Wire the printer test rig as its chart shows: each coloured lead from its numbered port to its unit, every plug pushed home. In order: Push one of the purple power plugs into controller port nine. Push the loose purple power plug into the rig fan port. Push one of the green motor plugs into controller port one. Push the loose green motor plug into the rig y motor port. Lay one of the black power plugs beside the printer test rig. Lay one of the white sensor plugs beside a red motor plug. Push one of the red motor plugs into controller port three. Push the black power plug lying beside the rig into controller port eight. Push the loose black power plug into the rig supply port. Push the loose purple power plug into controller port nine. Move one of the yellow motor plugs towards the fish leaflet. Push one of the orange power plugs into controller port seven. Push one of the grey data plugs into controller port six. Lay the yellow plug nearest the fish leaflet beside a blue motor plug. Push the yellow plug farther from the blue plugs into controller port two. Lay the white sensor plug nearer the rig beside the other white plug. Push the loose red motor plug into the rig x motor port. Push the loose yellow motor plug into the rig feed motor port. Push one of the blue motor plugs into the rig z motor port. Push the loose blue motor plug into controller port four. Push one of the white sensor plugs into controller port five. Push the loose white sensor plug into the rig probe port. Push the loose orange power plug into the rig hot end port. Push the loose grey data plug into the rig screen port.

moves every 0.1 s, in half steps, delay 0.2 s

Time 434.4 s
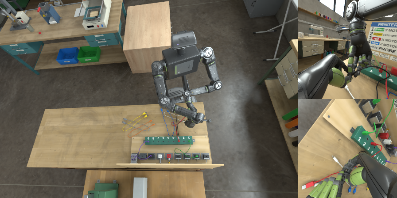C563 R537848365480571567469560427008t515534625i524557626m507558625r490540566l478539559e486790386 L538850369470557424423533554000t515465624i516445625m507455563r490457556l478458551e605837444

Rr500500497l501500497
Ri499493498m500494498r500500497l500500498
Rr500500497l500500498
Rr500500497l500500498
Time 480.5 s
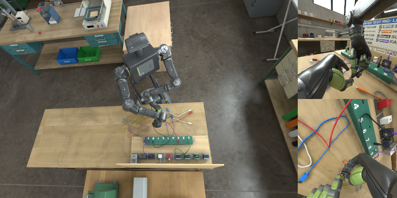C563 R461850368456566561493565425005t514536625i524556626m507557626r490542556l478541551e414779380 L463848380495564423412533534014t515474624i515433626m507457569r490460563l478460556e514825453

R452438484487482505500 L589464553505512495500m500500502r500500502e607468547
R434436476484480507500 L597470547506512493500m500499502r500500502l501500501e609460557
R420450471484478507500 L597472543506512493500e604454569
R410468469484478507500 L597472543504512493500l501500501e602448580
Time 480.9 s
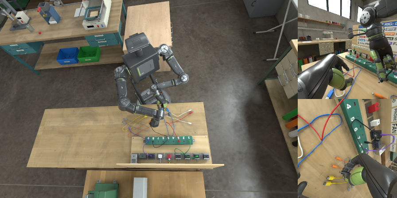C563 R453841365448569551500559420005t514536625i524556626m507557626r490542556l478541551e408773379 L478841390491567426416535542012t515473624i515433626m506458572r490459565l478460558e530822460

R407482466484478509500 L595474542504512493500l500501501e593444591
R405490466484478507500 L597474543506512493500m500500501e585440603
R405492466482478507500 L597472543506512493500e574434614
R405490466482478507500 L597474543504512493500e562432623
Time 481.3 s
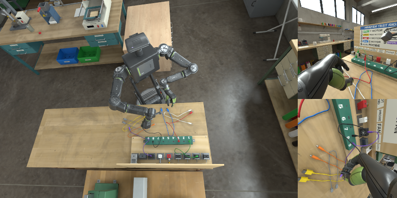C563 R433835357437571533510550414005t514536625i524556626m507557626r490542556l478541551e392766379 L499836399488570430422538551013t515473624i515433626m506457574r490460566l479461559e551811477

R409480465482478507500 L597474545504512493500e546432630
R424476452481478504500 L597474545504512493500e531434635
R455478429481478504500 L597472543504514493500e513438633
R484482411481478504500 L597474543504514493500e498444626
